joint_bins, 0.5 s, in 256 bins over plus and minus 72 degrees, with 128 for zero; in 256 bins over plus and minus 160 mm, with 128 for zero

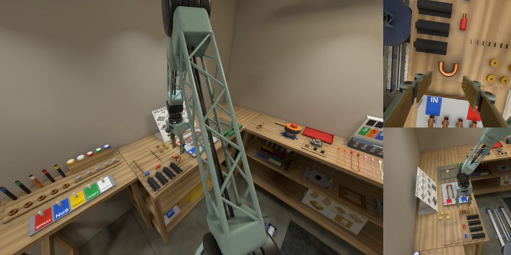R joints 27 36 116 -1 28 -114, 639 -309 106, 0 -1 -100, 100 -1 0, 80. Torso joints 158. Base. Camera 43 147 759, 60 -60 -53, -71 -71 0

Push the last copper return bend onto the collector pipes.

125 130 131 127 123 132 117 128 128 128 128
